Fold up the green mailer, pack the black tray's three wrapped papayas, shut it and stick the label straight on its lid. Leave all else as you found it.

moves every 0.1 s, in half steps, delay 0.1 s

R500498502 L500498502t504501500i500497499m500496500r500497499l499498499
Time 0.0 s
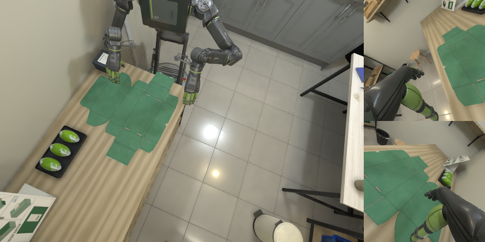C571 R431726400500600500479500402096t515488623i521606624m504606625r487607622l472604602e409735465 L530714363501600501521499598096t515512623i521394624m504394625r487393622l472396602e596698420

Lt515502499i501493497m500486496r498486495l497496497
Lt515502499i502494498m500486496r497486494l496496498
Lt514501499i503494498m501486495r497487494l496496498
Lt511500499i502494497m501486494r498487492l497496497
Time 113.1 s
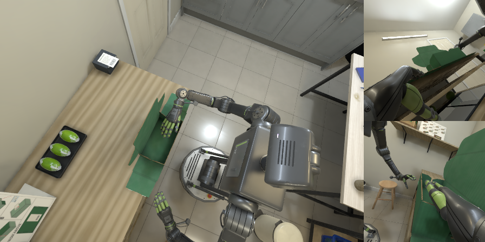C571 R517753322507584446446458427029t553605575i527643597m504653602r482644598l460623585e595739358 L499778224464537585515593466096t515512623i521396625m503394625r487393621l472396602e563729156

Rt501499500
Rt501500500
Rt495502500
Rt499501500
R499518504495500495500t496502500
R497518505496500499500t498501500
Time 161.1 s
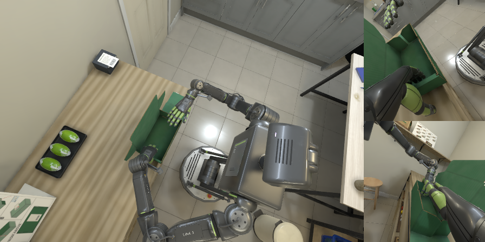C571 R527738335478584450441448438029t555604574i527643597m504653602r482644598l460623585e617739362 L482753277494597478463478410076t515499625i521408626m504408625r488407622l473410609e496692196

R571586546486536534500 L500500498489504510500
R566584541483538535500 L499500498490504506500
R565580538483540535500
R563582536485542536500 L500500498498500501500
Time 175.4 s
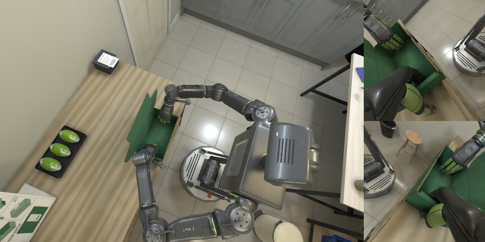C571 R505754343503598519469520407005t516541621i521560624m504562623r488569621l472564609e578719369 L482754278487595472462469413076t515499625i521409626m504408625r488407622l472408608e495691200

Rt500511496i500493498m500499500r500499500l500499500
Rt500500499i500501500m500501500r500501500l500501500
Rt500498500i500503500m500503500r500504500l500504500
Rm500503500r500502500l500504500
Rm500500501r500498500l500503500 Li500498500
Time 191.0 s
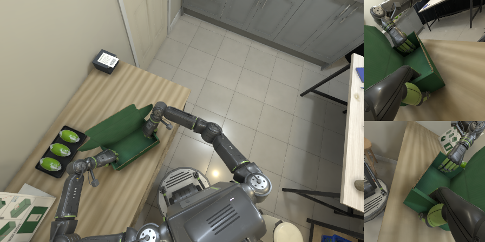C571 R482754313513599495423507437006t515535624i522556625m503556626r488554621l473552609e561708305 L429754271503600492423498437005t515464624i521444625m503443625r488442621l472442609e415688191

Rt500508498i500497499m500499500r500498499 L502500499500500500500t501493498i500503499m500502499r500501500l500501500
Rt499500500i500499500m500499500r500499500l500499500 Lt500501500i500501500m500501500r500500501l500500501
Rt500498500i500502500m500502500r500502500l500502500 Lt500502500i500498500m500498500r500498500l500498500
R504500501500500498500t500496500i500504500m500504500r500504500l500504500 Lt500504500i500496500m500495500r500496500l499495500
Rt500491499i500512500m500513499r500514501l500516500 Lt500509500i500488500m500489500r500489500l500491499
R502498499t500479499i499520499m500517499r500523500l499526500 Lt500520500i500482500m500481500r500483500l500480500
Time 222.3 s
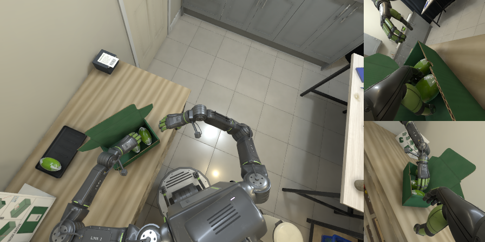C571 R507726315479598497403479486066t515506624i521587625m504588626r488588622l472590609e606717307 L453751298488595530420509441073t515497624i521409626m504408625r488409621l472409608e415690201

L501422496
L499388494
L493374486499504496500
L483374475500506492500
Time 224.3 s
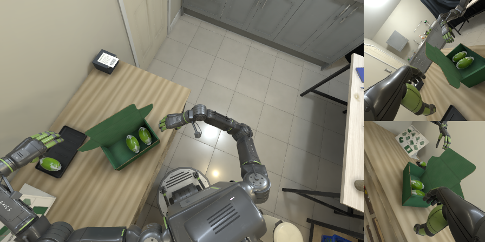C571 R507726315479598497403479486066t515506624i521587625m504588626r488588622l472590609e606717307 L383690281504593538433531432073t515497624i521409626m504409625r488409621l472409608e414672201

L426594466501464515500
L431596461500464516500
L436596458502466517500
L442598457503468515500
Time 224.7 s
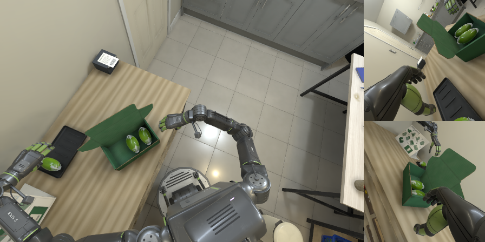C571 R507726314479598498403479486066t515506624i521587625m504588626r488588622l472590609e606717307 L365711273484592536450524417073t515497624i521409626m504409625r488409621l472409608e414678191

L448598459501472513500
L455594464500478510500
L469578476501484506500
L488556489
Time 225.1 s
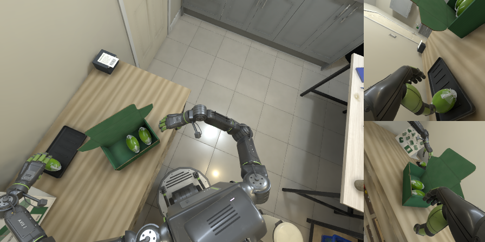C571 R507726314479598497403479486066t515506624i521587625m504588626r488588622l472590609e606717307 L353732265470590532464521409073t515497624i521409626m504409625r488409621l472409608e415682184

L501528496500498502500
L502506499
hold
hold
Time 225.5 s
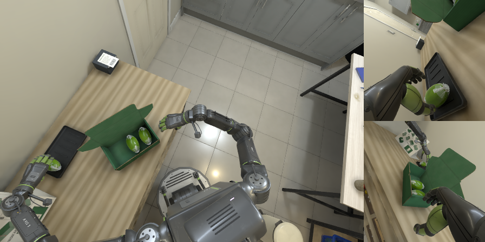C571 R507726315479598497403479486066t515506624i521587625m504588626r488588622l472590609e606717307 L352738264469589532466521408073t515497624i521409626m504409625r488409621l472409608e415684184

L492522508500498500500
L481548518500496500500
L480558522500496500500
L481552518
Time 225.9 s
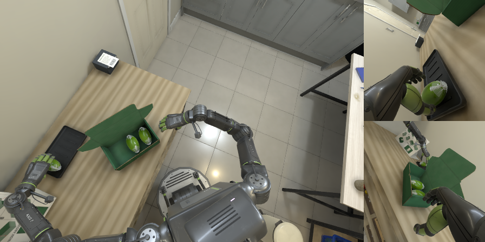C571 R507726314479598498403479486066t515506624i521587625m504588626r488588622l472590609e606717307 L349745267468590531467521408073t515497624i521409626m504409625r488409621l472409608e415688189

L487540513
L492526508
L497510503
hold
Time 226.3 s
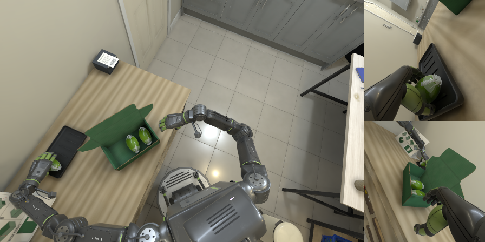C571 R507726315479598497403479486066t515506624i521587625m504588626r488588622l472590609e606717307 L346753269468589531468521408073t515497624i521409626m504409625r488409621l472409608e416694203

hold
hold
hold
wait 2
L507496498
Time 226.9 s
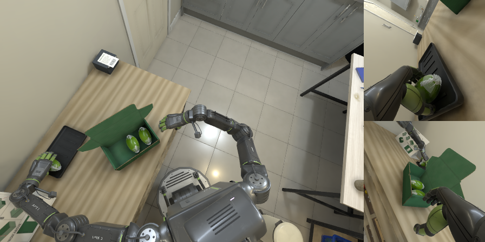C571 R507726315479598497403479486066t515506624i521587625m504588626r488588622l472590609e606717307 L346753270468589531468521408073t515497624i521409626m504409625r488409621l472409608e416694204

hold
hold
hold
Lt500495500i500504500m500505500r500505500l500506501
Ll500508501
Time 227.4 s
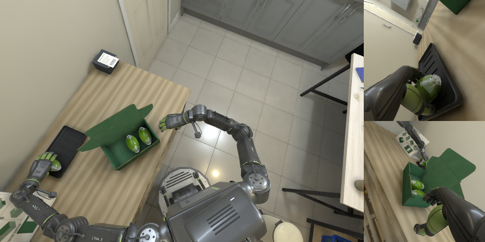C571 R507726314479598497403479486066t515506624i521587625m504588626r488588622l472590609e606717307 L346753269468589531468521408072t515497624i521409626m504410625r488409621l472409608e416694203

Lt500495500i500504500m500505500r500505500
Lt500496500i500504500m500505500r500505500l500505500
Lt499500500i500504500m500505500r500505500l500504500
Lt500501500i500504500m500505500r500505500l500504500
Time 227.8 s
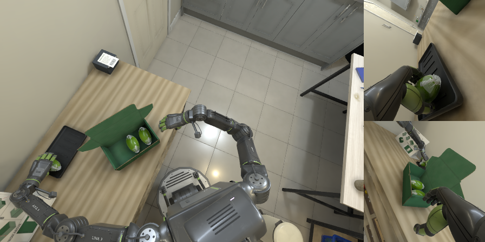C571 R507726314479598497403479486066t515506624i521587625m504588626r488588622l472590609e606717307 L346753269468589531468521408061t515492624i521415626m504417625r488416621l473419609e416694203

Lt500501500i500504500m500505500r500505500l500504500
Li500505500m500500501r500505500l500504500
Li500505500m500499500r500505500l500504500
Li500505500r500505500l500505500
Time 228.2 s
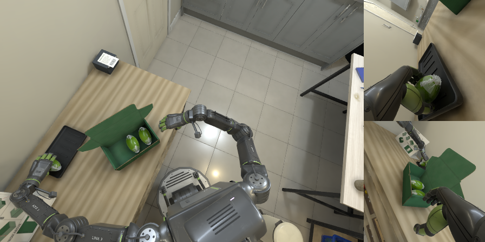C571 R507726315479598497403479486066t515506624i521587625m504588626r488588622l472590609e606717307 L346753269468589531468521408058t515494624i521421626m504419626r488422622l473424609e416694203

L502496499i500506500r499500500l500505500
Lt500498500i500501500r499500500l500499500
Lt500492500i500502499m500502500r500501500
Lt500487500i500504499m500503500
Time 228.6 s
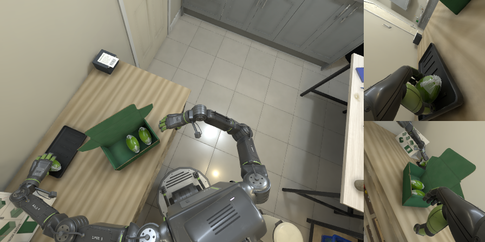C571 R507726315479598497403479486066t515506624i521587625m504588626r488588622l472590609e606717307 L346753270468589531468521408058t515494624i521423626m504419625r487423622l473427609e416694203

Lt500485500i500507499m500504500
Lr500502500
L504494499t500486499i499510499m500505499r500503499l500502500
L504486499
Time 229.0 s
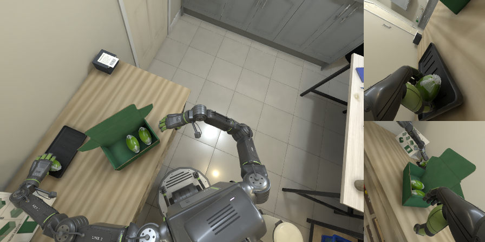C571 R507726314479598497403479486066t515506624i521587625m504588626r488588622l472590609e606717307 L346753269468589531468521408053t516490625i521423625m504421625r487424622l473425609e416694203

L504476499
L505458497
L507438498
L512412501497502503500
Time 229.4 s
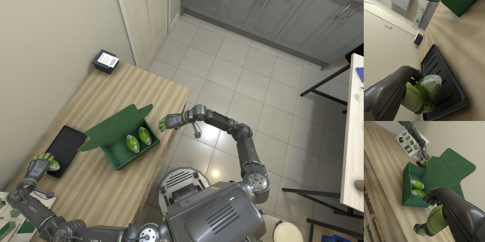C571 R507726315479598497403479486066t515506624i521587625m504588626r488588622l472590609e606717307 L346746269468589531468521407052t516490625i521424626m504422625r487425621l473427609e415690198

L522394503490506506500
L543392510479512509500
L562400515470516513500
L574408516465518516500
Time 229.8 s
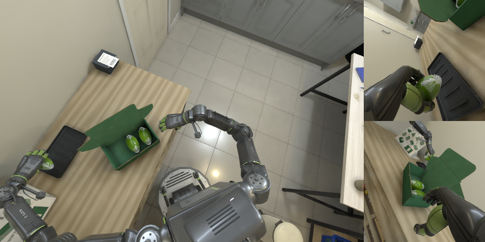C571 R507726314479598497403479486066t515506624i521587625m504588626r488588622l472590609e606717307 L354725271464591521460505409051t516490625i521424626m504422625r487425621l473427609e414680190

L584414510463520518500
L590424503461522517500t498487499m500502500
L592430493461522517500
L596438484461522517500
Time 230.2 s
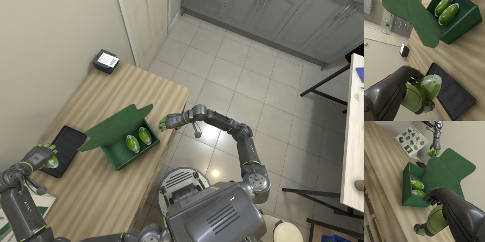C571 R507726315479598497403479486066t515506624i521587625m504588626r488588622l472590609e606717307 L369710272455589504449478417051t515490625i521424626m504422625r487425621l473427609e414675189

L601446475466522514500e501476502
L604454470471520509500
L607462466476520505500
L610478471484518500500
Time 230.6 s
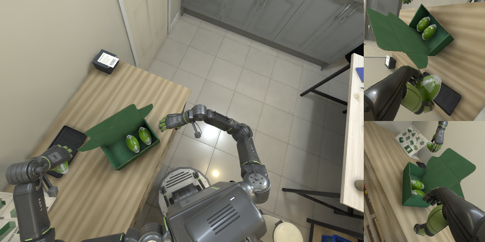C571 R507726315479598497403479486066t515506624i521587625m504588626r488588622l472590609e606717307 L390699266445583491441454434052t515490625i521424626m504422625r487424621l473427609e414670188

L612492480491516496500
L609510500498514491500
L606528520505512487500
L595546540508510483500
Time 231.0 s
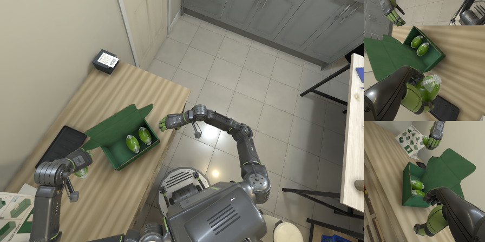C571 R507726314479598497403479486066t515506624i521587625m504588626r488588622l472590609e606717307 L412699264446584494433453442052t515490625i521424626m504422625r487424621l473427609e414670186

L582554551512508482500
L572560559515508481500t501487499m500503499r500502500
L564562561515506481500
L559566562514504483500
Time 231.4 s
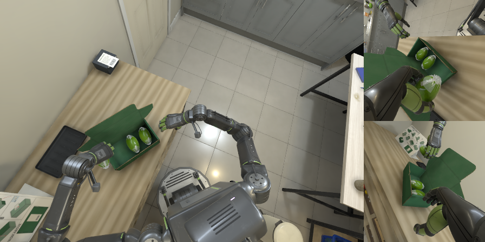C571 R507726315479598497403479486066t515506624i521587625m504588626r488588622l472590609e606717307 L429712276457590504425467443051t515490625i521424626m504422625r487424621l473427609e414673190

L552566558514504485500e498516534
L537558542511504490500
L521542524507502496500
L510522509
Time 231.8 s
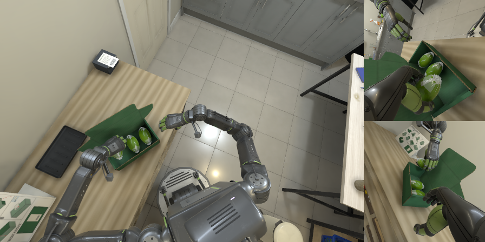C571 R507726315479598497403479486066t515506624i521587625m504588626r488588622l472590609e606717307 L438725286465593512421478442051t515490625i521424626m504422625r487424621l473427609e413676197

hold
L502498499
hold
hold
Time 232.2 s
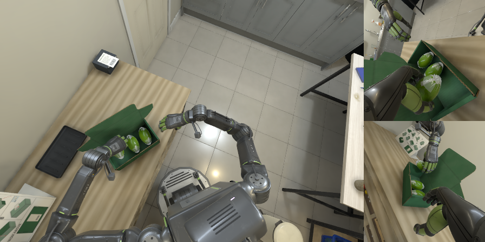C571 R507726314479598497403479486066t515506624i521587625m504588626r488588622l472590609e606717307 L439728287465593514421479442051t515490625i521424626m504422625r487424621l473427609e414677197

hold
hold
L502496500t499488499
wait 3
L502538499
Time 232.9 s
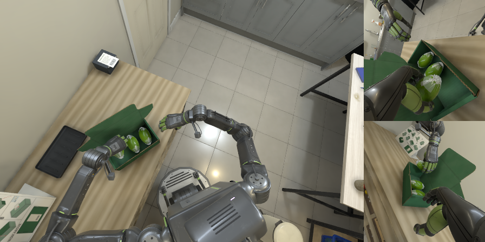C571 R507726315479598497403479486066t515506624i521587625m504588626r488588622l472590609e606717307 L439728287465593514421479442052t515490625i521424626m504422625r487424621l473427609e414677198

L504580501
L502596500
L502584500
L502564499
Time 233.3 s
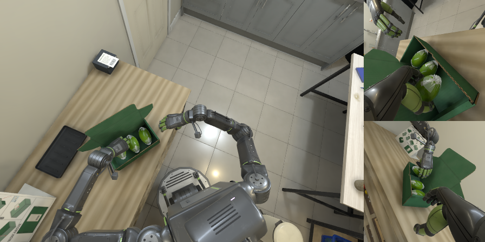C571 R507726315479598497403479486066t515506624i521587625m504588626r488588622l472590609e606717307 L439744288465593513421479442052t515490625i521424626m504422625r487424621l473427609e414683199

L504544499
L505524497500500500500
L502504499
hold
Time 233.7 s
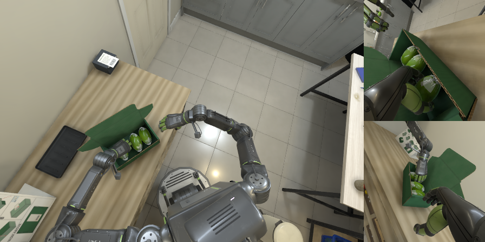C571 R507726314479598497403479486066t515506624i521587625m504588626r488588622l472590609e606717307 L439753287466593514421479442052t515490625i521424626m504422625r487424621l473427609e414685199

hold
hold
Lt500493500i500504500m500501500r500501500
Lt499500500i500501500m500501500r500501500
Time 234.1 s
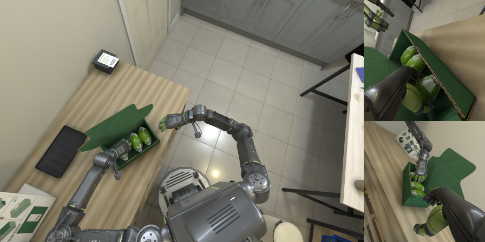C571 R507726315479598497403479486066t515506624i521587625m504588626r488588622l472590609e606717307 L439753287466593514421479442052t515490625i521424626m504422625r487424621l473427609e414685199

Lt500502500i500498500m500498500r500498500l500498500
Lt500504500i500496500m500496500r500495500l500495500
Lt500506500i500488500m500491500r500488500l500486500
Li500489499m500491500l500486500
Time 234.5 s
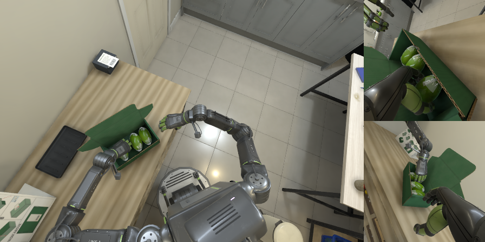C571 R507726315479598497403479486066t515506624i521587625m504588626r488588622l472590609e606717307 L439753287466593514421479442058t515494625i521421626m504420625r487422621l473425609e414685199

Lt500501500i500493499
Lt500497500i500499500m501496500
Lm501499500r501500500
Li500502500m500501500
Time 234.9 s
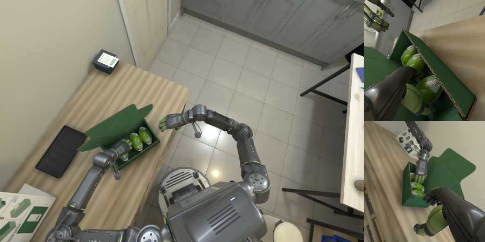C571 R507726314479598497403479486066t515506624i521587625m504588626r488588622l472590609e606717307 L439752287466593514421479442070t515496625i521411625m504411625r487412621l473411609e414685199

hold
hold
Lm500501500
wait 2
L504492499
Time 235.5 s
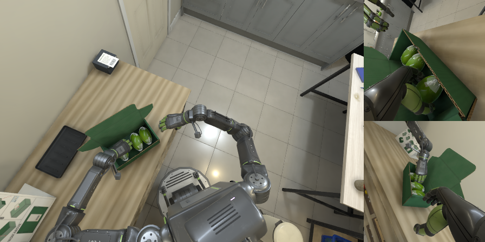C571 R507726314479598497403479486066t515506624i521587625m504588626r488588622l472590609e606717307 L439753287466593514421479442066t515495625i521413625m504413625r488412621l473411609e414685199

L504480499
L502462499
L500434498e498474500
L501398496498500500500
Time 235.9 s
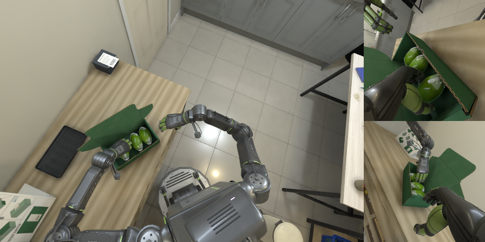C571 R507726315479598497403479486066t515506624i521587625m504588626r488588622l472590609e606717307 L439747287466593513421479442066t515494625i521413625m504413625r488412621l473411609e414684199

L499378487493496494500
L495374476484492488500
L484388455476488480500
L471410431471484475500
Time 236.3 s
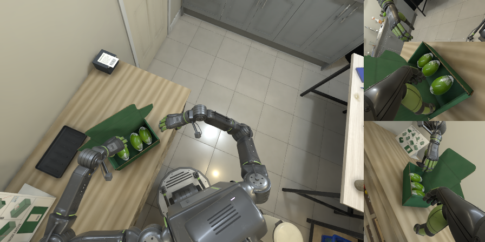C571 R507726315479598497403479486066t515506624i521587625m504588626r488588622l472590609e606717307 L437719282473596503422480440066t515494625i521413625m504413625r488412621l473411609e413675196

L450452418470480470500
L431506418469476466500
L422550430473472460500
L424568447481468458500
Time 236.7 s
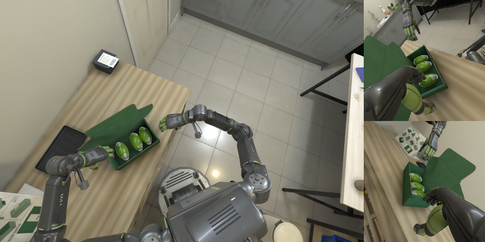C571 R507726314479598498403479486066t515506624i521587625m504588626r488588622l472590609e606717307 L425718265500598480429486431066t515494625i521413625m504413625r488412621l473411609e414675187

L431572461487466460500
L438568468493464461500
L443562472499462463500
L446556477503460464500
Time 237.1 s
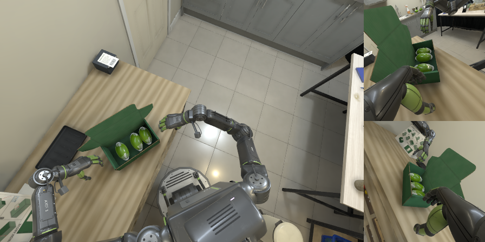C571 R507726315479598497403479486066t515506624i521587625m504588626r488588622l472590609e606717307 L412733257535591479448501415066t515494625i521413625m504413625r488412621l473411609e415679183

R504496515490508506500 L447550481505460464500
R503492548475520517500 L446546485508460465500
R504490567465526525500 L445540491510458467500
R505490563460528527500 L445530497510458467500
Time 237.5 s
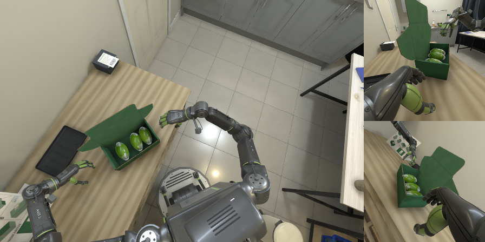C571 R506725321471595488404471498066t515506624i521587625m504588626r488588622l472590609e607718306 L402742255559580496474514404066t515494625i521413625m504413625r488412621l473411609e415683185

R503490554460530527500 L446516503510460467500
R501492548461530526500 L449500508512458468500
R499492545461530526500 L454486513512458468500
R500492541461530526500 L462474520512458468500
